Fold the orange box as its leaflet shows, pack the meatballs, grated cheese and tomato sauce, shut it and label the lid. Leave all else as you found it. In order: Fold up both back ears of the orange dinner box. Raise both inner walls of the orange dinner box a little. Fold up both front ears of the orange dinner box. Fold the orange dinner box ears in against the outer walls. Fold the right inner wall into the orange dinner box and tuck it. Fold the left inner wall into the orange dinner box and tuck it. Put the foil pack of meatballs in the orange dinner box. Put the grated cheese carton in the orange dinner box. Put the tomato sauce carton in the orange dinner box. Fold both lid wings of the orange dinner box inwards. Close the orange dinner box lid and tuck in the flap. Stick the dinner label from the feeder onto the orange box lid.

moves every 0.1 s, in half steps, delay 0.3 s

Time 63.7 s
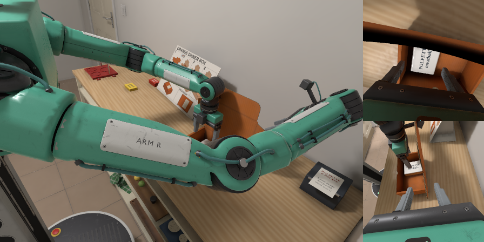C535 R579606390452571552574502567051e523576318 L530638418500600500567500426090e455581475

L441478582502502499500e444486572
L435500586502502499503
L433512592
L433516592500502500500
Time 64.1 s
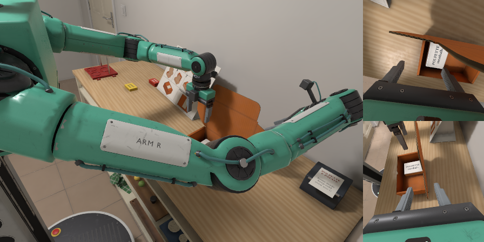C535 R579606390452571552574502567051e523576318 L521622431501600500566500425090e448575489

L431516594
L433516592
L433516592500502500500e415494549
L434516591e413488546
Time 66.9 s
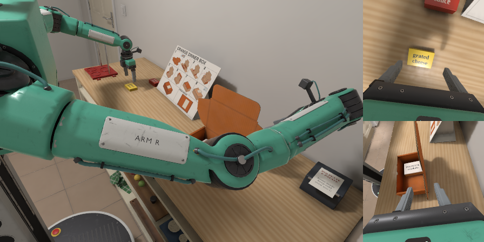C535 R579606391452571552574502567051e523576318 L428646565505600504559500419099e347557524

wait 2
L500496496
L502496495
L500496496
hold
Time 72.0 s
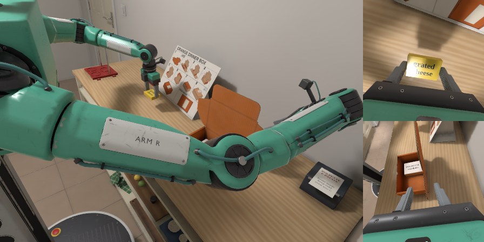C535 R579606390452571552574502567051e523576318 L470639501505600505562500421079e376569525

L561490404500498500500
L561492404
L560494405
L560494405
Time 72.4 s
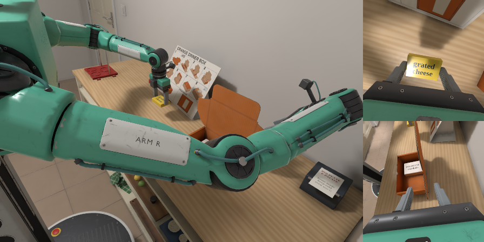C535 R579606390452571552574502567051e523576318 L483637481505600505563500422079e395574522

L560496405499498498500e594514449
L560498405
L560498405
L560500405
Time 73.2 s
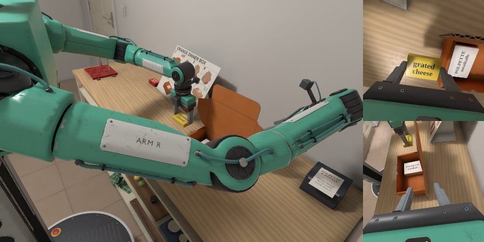C535 R579606390452571552574502567051e523576318 L510637440505600505564500423079e433583500

L559502408499498498500
L559502408
L560502407
L559502410501498497500e553486395
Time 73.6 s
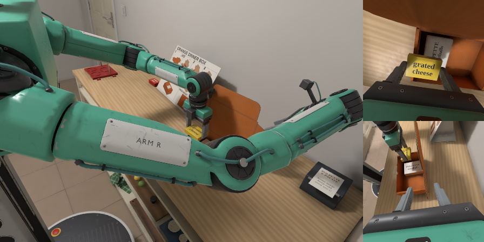C535 R579606390452571552574502567051e523576318 L523638419504600505565501424079e450583482

L552502419
L537500439
L523500462
L510498487
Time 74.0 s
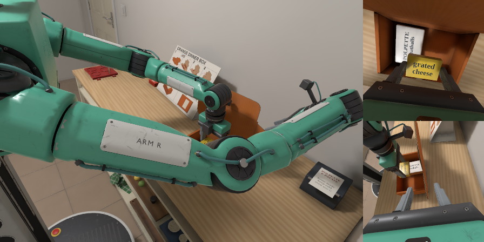C535 R579606390452571552574502567051e523576318 L538639397505600505566501425079e464581455

hold
hold
hold
L497498499
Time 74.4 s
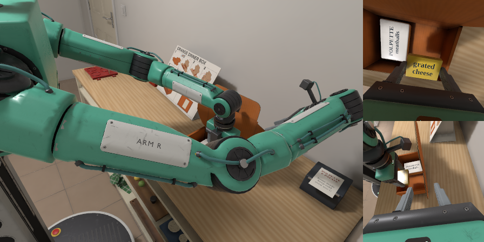C535 R579606390452571552574502567051e523576318 L541639392505600505566501425079e466581449

hold
L496510500
L494532501
L495554498
L497570499
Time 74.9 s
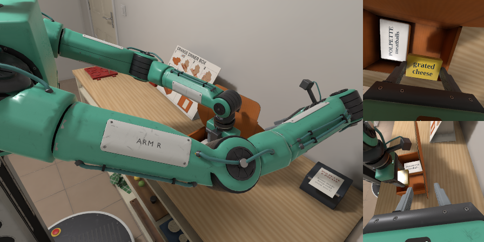C535 R579606390452571552574502567051e523576318 L541639392505600505566500425079e466581448

L496574502
L496568502e494524475
L496550502e498514479
L496528502
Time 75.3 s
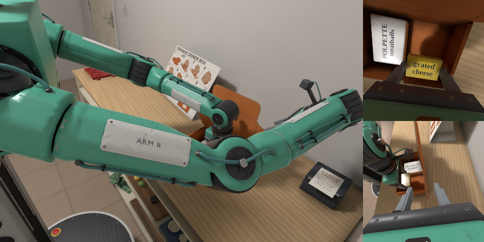C535 R579606390452571552574502567051e523576318 L541650392505600505566500425079e464586446

L496514502498500501505
L496510502
hold
hold
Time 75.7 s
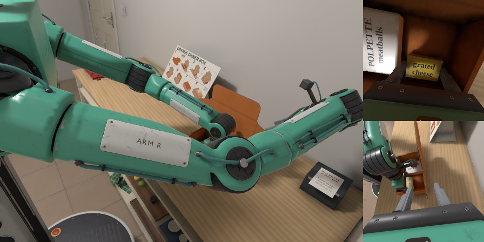C535 R579606390452571552574501567051e523576318 L541661392505600505566500425079e463590443

hold
hold
hold
hold
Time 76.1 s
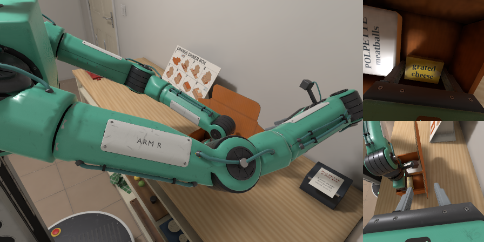C535 R579606390452571552574502567051e523576318 L541663392505600504566500425084e463590442

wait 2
L494496502
hold
L495498504
hold
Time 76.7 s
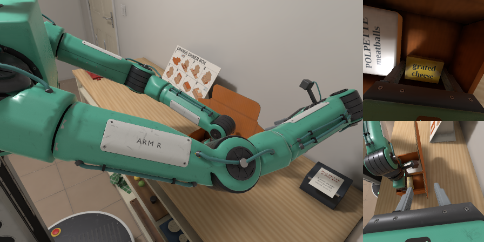C535 R579606390452571552574502567051e523576318 L541663392505600504566500425084e463590442

hold
L497482499
L498464501
L498434501
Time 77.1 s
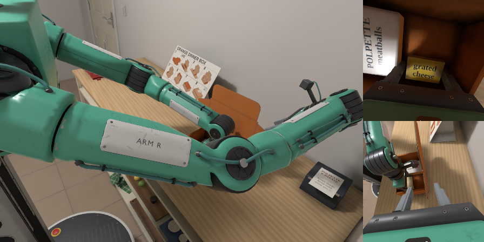C535 R579606390452571552574502567051e523576318 L540663392505600504566500425084e462590443

L494414502
L489402511e510460533
L479406522502500499500e504460546
L463414540
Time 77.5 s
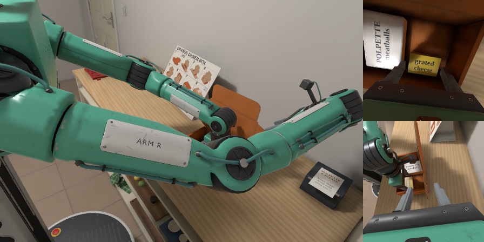C535 R579606390452571552574502567051e523576318 L540653392505600504566500425084e463588445

L448426557
L440438569501500497500
L436446575
L439454580502502499500e459484587
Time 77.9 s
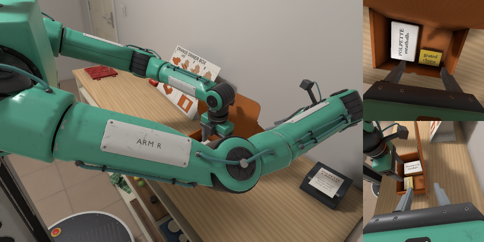C535 R579606390452571552574502567051e523576318 L534632400506600505566500425084e462580461

L443464585502502499503e455484584
L445478591e448490581
L449488595502502499500
L452494601
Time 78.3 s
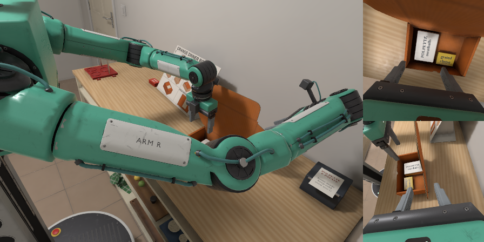C535 R579606390452571552574502567051e523576318 L523622415508599506565499424086e455578476

L452500603502500499500
L452504603502500499500
L453504605502502499500e425490564
L455502604504502498500e424484561
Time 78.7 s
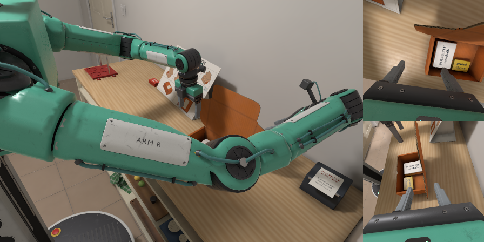C535 R579606390452571552574502567051e523576318 L512620436509599507565499424087e442576494

L455500604
L453502600501500497500
L454504602501500497500
L455504604504502498500
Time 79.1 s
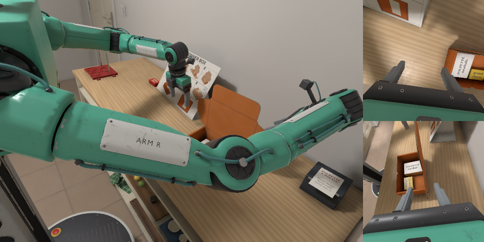C535 R579606390452571552574502567051e523576318 L503621458511599509564500423087e425574509

L455502599
L454500602501500497500e421478529
L454502602501500497500
L454502602503502497500
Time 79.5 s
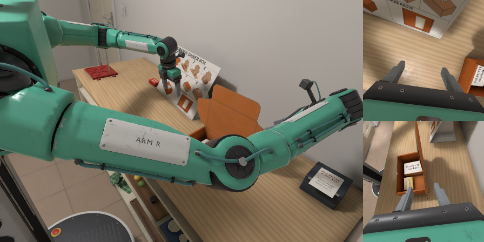C535 R579606390452571552574502567051e523576318 L494622481513599510563500422087e407572519

L454502602504502498503
L454502602504500498500
L456502601501500497500
L456500601501502497500e446480506
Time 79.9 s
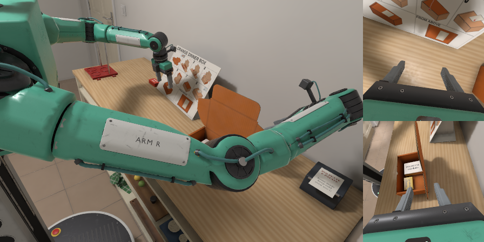C535 R579606390452571552574502567051e523576318 L484623503515598511562500422088e389568524

L456502601504502498500e451480503
L457504599504500498500e461486501
L458508600503500497500e465490500
L463516598e476494499
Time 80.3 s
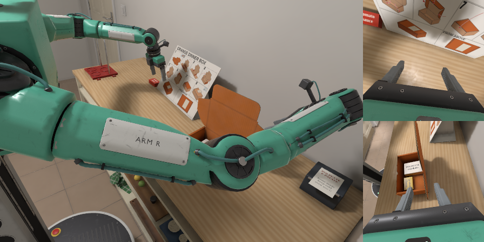C535 R579606390452571552574502567051e523576318 L475624526516598512562500421090e374564526

L468520598
L473528596504502498500
L477534594
L479544594503500497500
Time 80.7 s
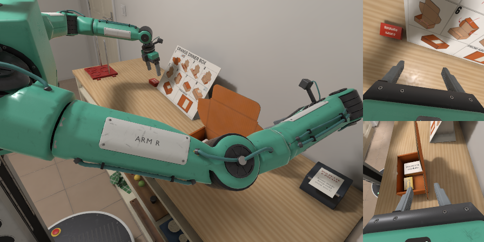C535 R579606390452571552574502567051e523576318 L466628551518598513561499421090e365561526

L483550592
L486550589
L490546583504502498500
L493534560
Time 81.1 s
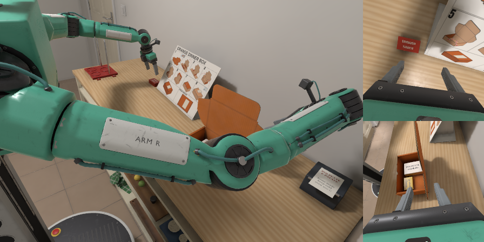C535 R579606390452571552574502567051e523576318 L462637572520597514561499421090e367564526

L495520535
L497508512
L498500501
hold
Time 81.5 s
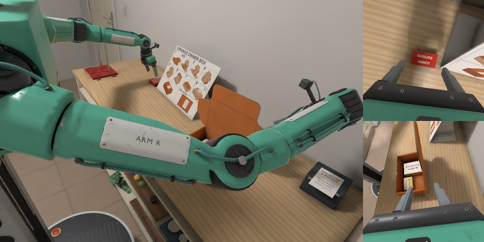C535 R579606391452571552574502567051e523576318 L460645585520597515560500420090e373569525

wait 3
L502496495
L503496492
hold
L498496496
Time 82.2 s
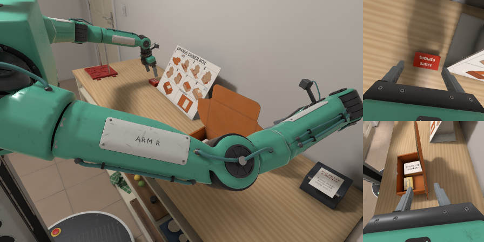C535 R579606390452571552574502567051e523576318 L460646586520597516560500420090e374570525

hold
hold
L502508499
L506520499500502500500
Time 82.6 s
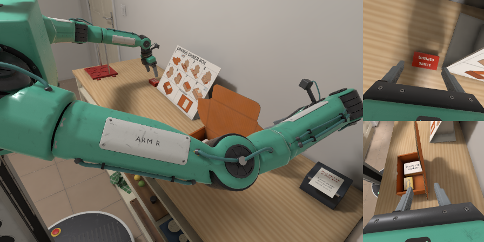C535 R579606390452571552574502567051e523576318 L461646586520597516560500420090e374570525

L513536499e534516494
L513548499500502500500
L508552499
L503546497502502499500
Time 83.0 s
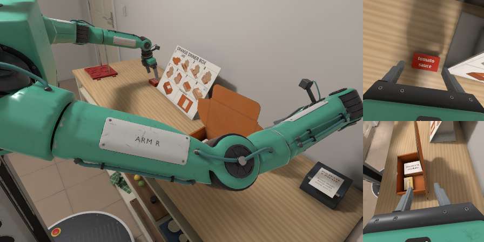C535 R579606390452571552574502567051e523576318 L462649586520597515559500420090e376571525

L498532496
L497518497
L499506498
hold
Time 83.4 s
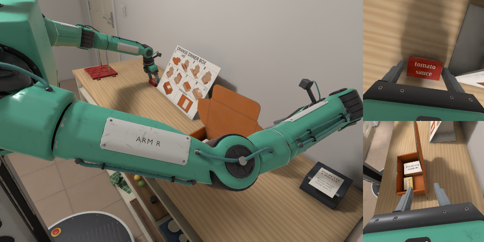C535 R579606391452571552574502567051e523576318 L463660586521597515558500419090e382576523

hold
L498498496500500500497
hold
L498496496500500500497
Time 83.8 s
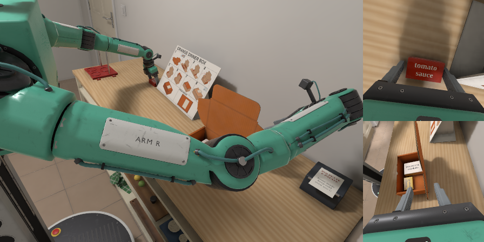C535 R579606390452571552574502567051e523576318 L463662587521597515558500419090e383577523

hold
L499496498500500500497
hold
L498496496500500500497
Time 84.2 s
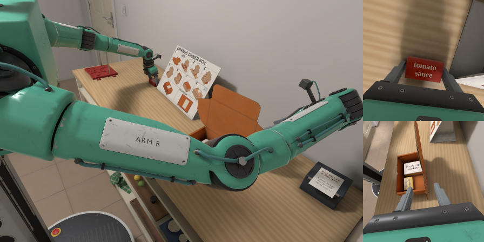C535 R579606390452571552574502567051e523576318 L463662586521597515558500419084e383577523

L498496496
L498496496500500500497
hold
hold
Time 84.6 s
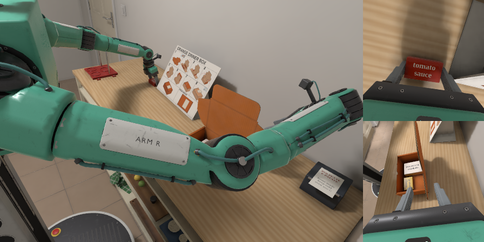C535 R579606390452571552574502567051e523576318 L463662586521597515558500419079e383577523

hold
L490482491
L479468485
L458458477
L445454463
L444456450
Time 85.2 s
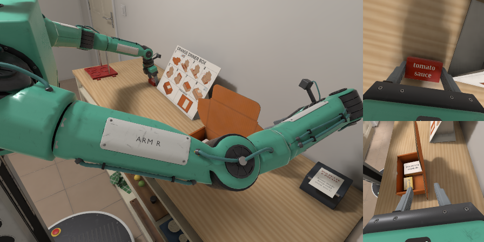C535 R579606391452571552574502567051e523576318 L462660585521597515558500419078e381576523

L459460439
L484468426
L509472414500498500500
L527478404e496488502
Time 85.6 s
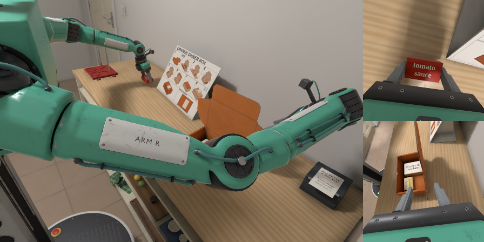C535 R578606390452571552574502567051e523576318 L451652577521597515558500419078e365569525

L534480396e505492502
L538480395
L538480395498498501500
L540480396
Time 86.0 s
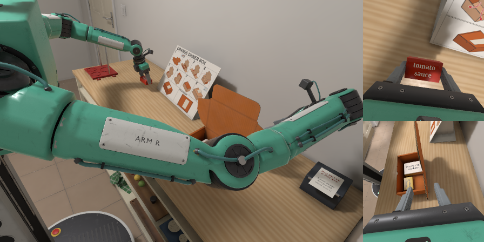C535 R579606390452571552574502567051e523576318 L454647559521597516559501419078e357564525

L540480394
L539482397500498500500
L540482394
L540482396e550518500
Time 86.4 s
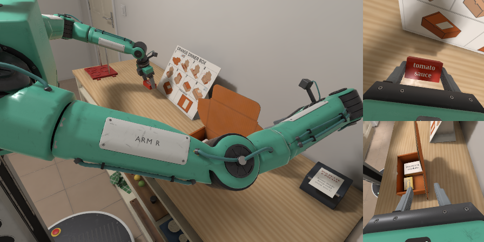C535 R579606390452571552574502567051e523576318 L462643537520597516560500420078e360565525

L542482395e560520498
L542484400500498500500e568524495
L545484401
L547486402
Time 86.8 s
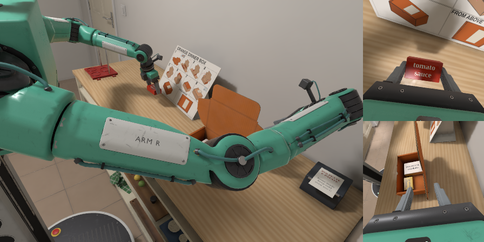C535 R579606390452571552574502567051e523576318 L471640514520597516561500421078e369569525

L549488401
L553490404499498498500
L555490405e594526471
L556492407500498500500e598524465
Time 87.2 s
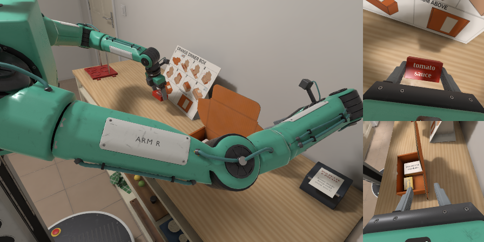C535 R579606390452571552574502567051e523576318 L481637493520597516562500421078e383574523

L558492406e599526458
L561494409e597522452
L563496412e595520447
L564496414500498500500e593516443
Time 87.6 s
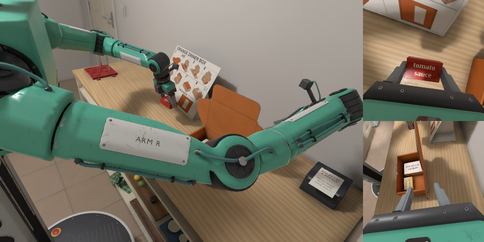C535 R579606390452571552574502567051e523576318 L493636473520597516563500422078e403580517

L565498414e593512437
L569498416e588510430
L571500417499498498500e583508425
L572500419e580504422
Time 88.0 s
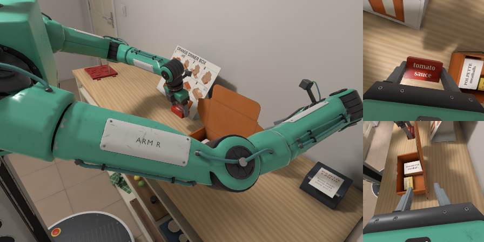C535 R579606390452571552574502567051e523576318 L509635451519597516564500423078e428585503

L572502419e578500417
L574502419e573500410
L574502419501498497500e569496406
L572502419e566492400
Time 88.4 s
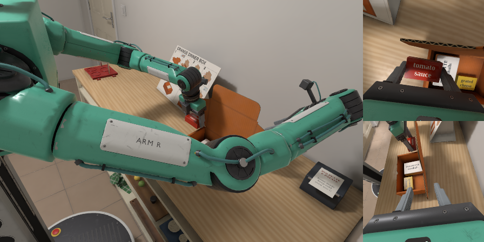C535 R579606390452571552574502567051e523576318 L523636436519597516565500424078e441586491

L573502421e560488396
L570502425499498498500e553484395
L563500430e545482396
L546498450e531484419
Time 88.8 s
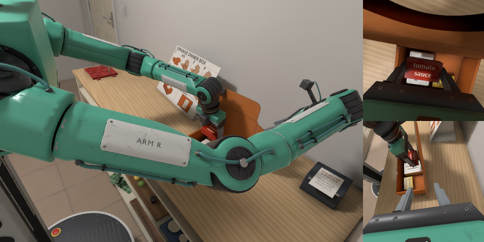C535 R579606390452571552574502567051e523576318 L542637416519597517565501424078e459584465

L529498470
L511498489
hold
hold
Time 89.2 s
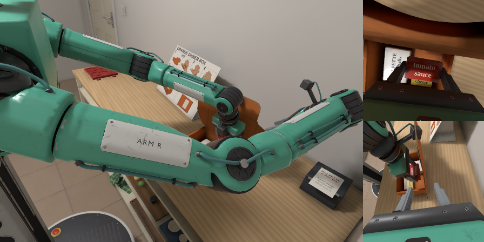C535 R579606390452571552574501567051e523576318 L552638404519597517566500425078e465581450

hold
hold
hold
L496498502
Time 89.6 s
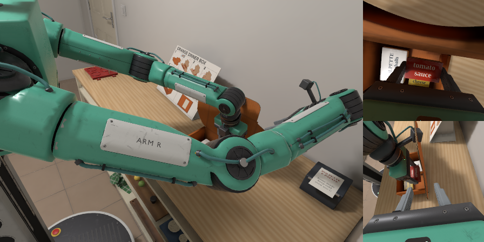C535 R579606390452571552574502567051e523576318 L553638403519597517566500425078e466581448

L495498504
L495498504
hold
hold
L497520499
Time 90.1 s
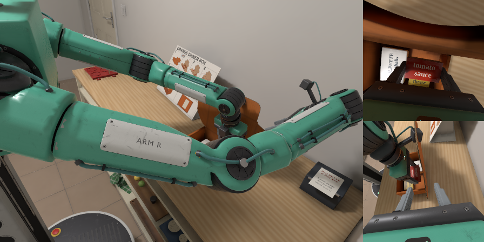C535 R579606390452571552574502567051e523576318 L553638403519597517566500425078e465581448

L497544499
L496566502
L497574503
L496572502
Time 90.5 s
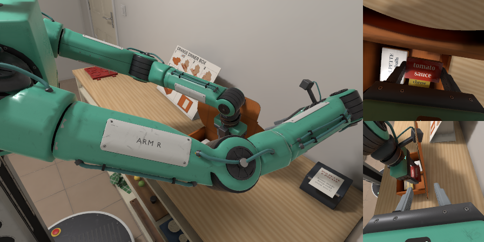C535 R579606390452571552574502567051e523576318 L553640403520597517566500425078e465582448

L496562500
L496540500
L496522502500500500505
L498506501
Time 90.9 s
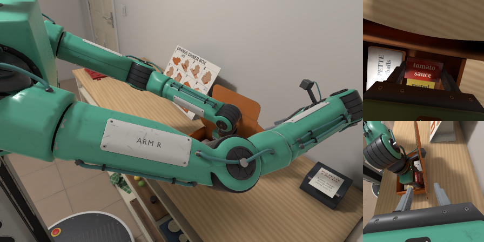C535 R579606390452571552574502567051e523576318 L553657403519597517566500425078e463590441

hold
hold
hold
hold
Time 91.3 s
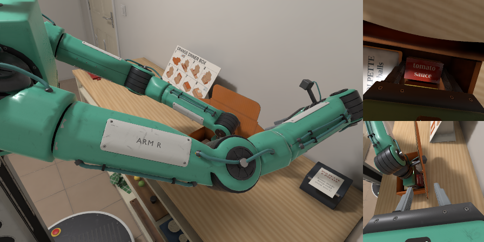C535 R579606390452571552574502567051e522576318 L553662404519597517566500425083e463591440

L496482502e506488504
L496462502
L498430501
L494408501
L486392502501506497500
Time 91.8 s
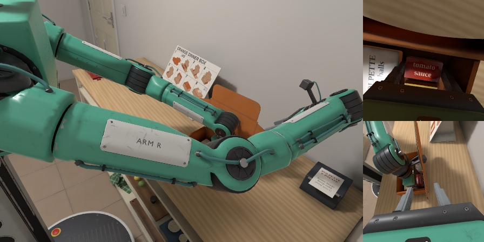C535 R579606390452571552574502567051e523576318 L553660404519597517566500425083e463590441

L473394503499516494495e500464561
L457398505498526490500
L440404506497534488497
L431408507498540486500
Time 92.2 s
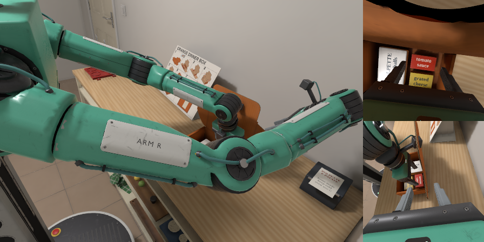C535 R579606390452571552574502567051e523576318 L551640403521596517563499423082e464584448

L430408510498544486496
L435416521499550483500e457474594
L439422535498556479494e445472601
L445430554497564477500
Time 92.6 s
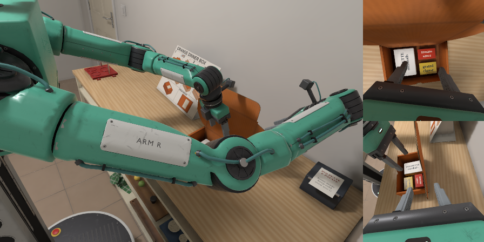C535 R579606390452571552574502567051e523576318 L539620405535593508541493409071e460579468

L451442569496568476494
L463456581496570476500
L473474585496568476496
L491496591497562477500
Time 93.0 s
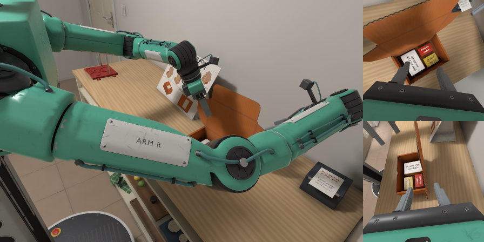C535 R579606390452571552574502567051e523576318 L527604414548587489497489401059e448574489

L506514595498556479496
L514526594498550481500
L516530589498544481500
L513524566498532486500
